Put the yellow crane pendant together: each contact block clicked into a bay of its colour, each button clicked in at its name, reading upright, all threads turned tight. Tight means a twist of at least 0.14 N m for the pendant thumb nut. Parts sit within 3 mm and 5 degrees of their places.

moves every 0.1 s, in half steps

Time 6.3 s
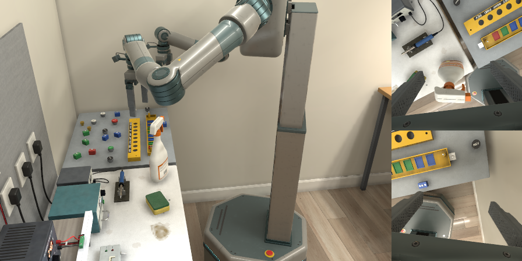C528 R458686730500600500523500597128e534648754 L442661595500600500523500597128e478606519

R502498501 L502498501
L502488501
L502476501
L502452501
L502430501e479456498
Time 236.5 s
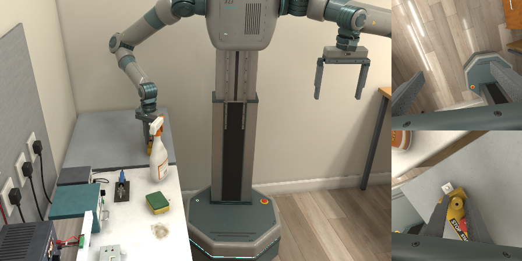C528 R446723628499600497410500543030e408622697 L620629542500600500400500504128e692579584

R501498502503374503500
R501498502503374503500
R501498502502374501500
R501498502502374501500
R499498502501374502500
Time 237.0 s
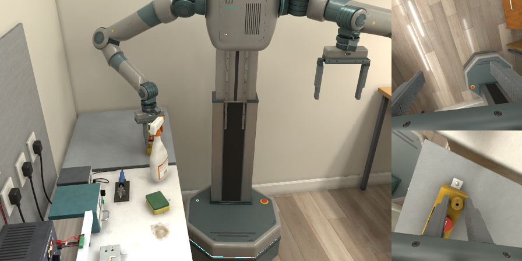C528 R446723627499600498408498460030e395611680 L620629542500600500400500504128e692579584

R499498502501380502500
R499498502501416502500
R501500502501456502494
hold
R502498501500498500500
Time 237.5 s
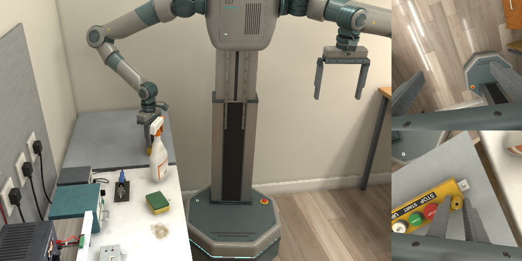C528 R446723628498600497452497412024e392607673 L620629542500600500400500504128e692579584

R502498501500500500494
hold
R501498502500500500494
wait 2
R501498502499508498500
R502498501499544498500
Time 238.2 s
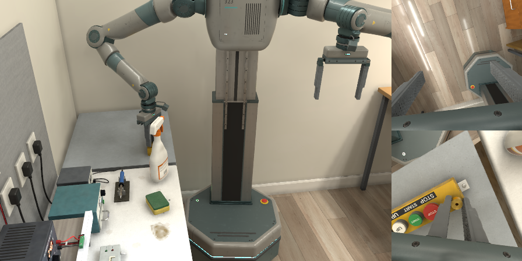C528 R446723628499600498451497413021e392607673 L621629542500600500400500504128e692579584

R502498501499586498500
R502498501499618498500
R502498501497628497500
R502498501497630497500
R501498502497632497500e549544579
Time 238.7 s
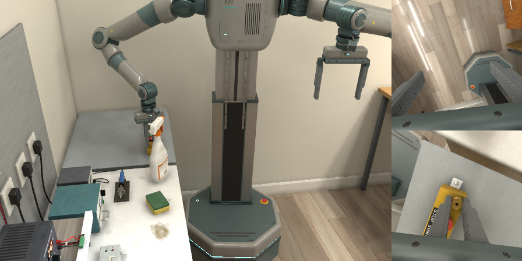C528 R446723628499600498404498472021e396612682 L620628542500600500400500504128e692579584

R501498502497632497500
R501498502497632497500
R501500502497630497504
R501500502499632496500
R501500502499632496500
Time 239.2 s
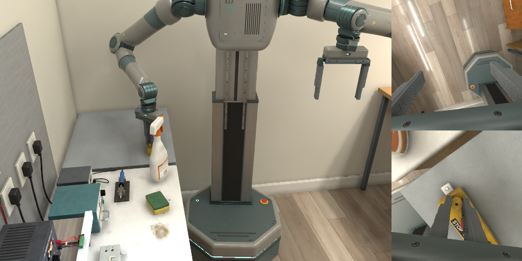C528 R446723627499600498424500565020e412625700 L621628542500600500400500504128e692579584

R501498502497632497500
R501498502497630497500
R501500502497630497500e631574547
R501500502497632497500
R501500502497634497500
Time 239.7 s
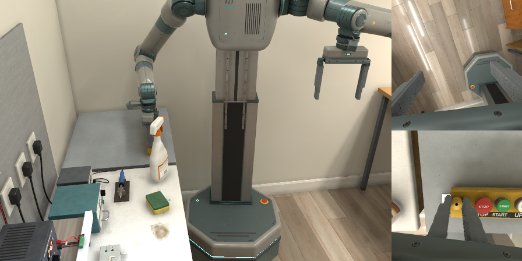C528 R446723627499600498510502599022e439641712 L621629542500600500400500504128e692579584

R501500502498634499504e652572507
R501500502498632499500
R501500502498630499504
R501500502498624499500e643558468
R501502502499588498504
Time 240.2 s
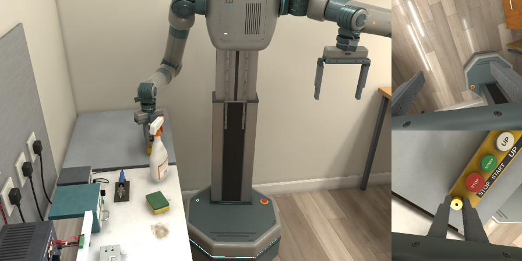C528 R446723628500600497588502547022e471655711 L621629542500600500400500504128e692579584

R501502502500546500500
R501502502500514500504
hold
hold
R501502502500498500504
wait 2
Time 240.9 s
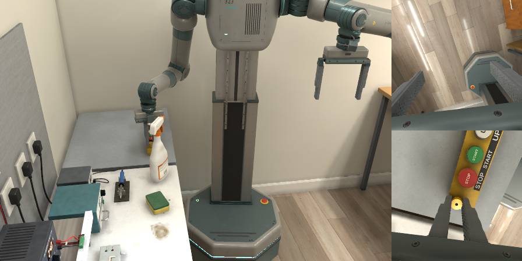C528 R446723628499600497596502527020e478658708 L621629542500600500400500504128e692580584

R501502502500526500500
R501502502500550500500
R501502502500550500500
R500500500500530500500
R500500500500510500504
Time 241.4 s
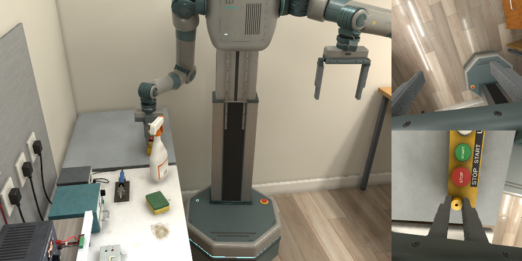C528 R446723628499600498600502503021e486661704 L621629542500600500400500504128e692580584

Re496498499
hold
hold
hold
hold
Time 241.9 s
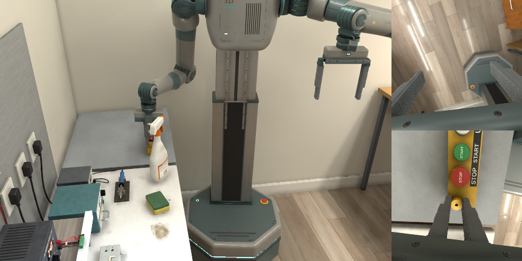C528 R446723628499600498600501502021e486660705 L621629542500600500400500504128e692579584

R500500500500500500510
R500500500500500500508
hold
hold
R498490501
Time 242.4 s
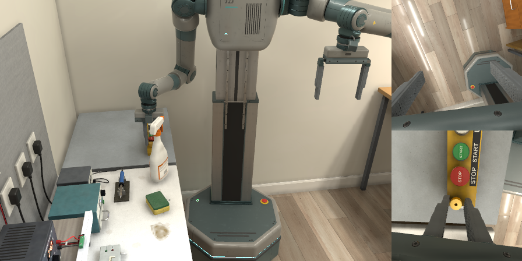C528 R446723628499600498600501502029e486660704 L621629542500600500400500504128e692579584

R498470501
R493458506498496501500
R487456519500488500500
R473452535502476499540
R460442554502464499540e425460556
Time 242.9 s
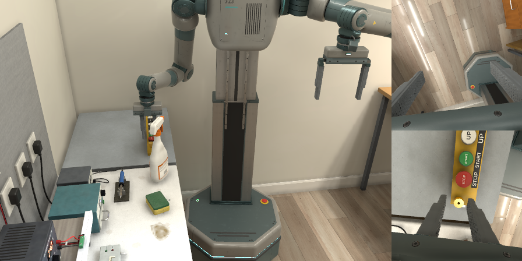C528 R444714631498600498599502511056e482659707 L621629542500600500400500504128e692579584

R449430567502456499530
R446424572503450497500
R451430567503456497500
R461446551504464499500
R474464533502476499500
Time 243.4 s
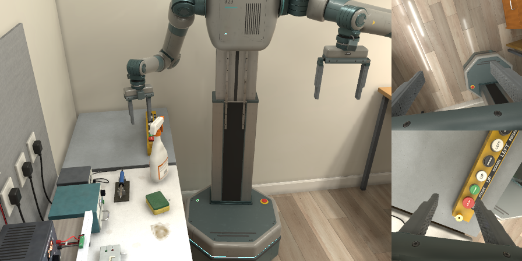C528 R434700644500600500591500541070e465646722 L621628542500600500400500504128e692580584

R486482517
hold
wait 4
R499500502
R497500503
hold
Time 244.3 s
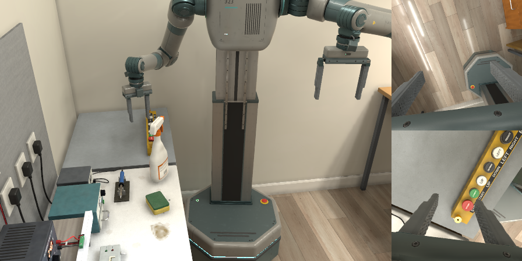C528 R432699645500600500590500544070e463643724 L621629542500600500400500504128e692580584

R499500502
hold
hold
hold
hold
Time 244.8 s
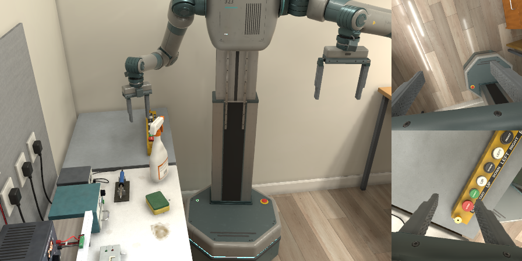C528 R432699646500600500590500544070e463643724 L621629542500600500400500504128e692580584

hold
hold
hold
hold
hold
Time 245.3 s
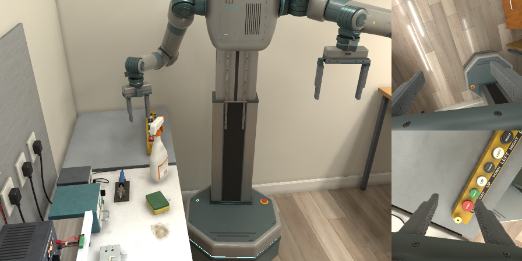C528 R432699646500600500590500544070e463643724 L621629542500600500400500504128e692580584

done
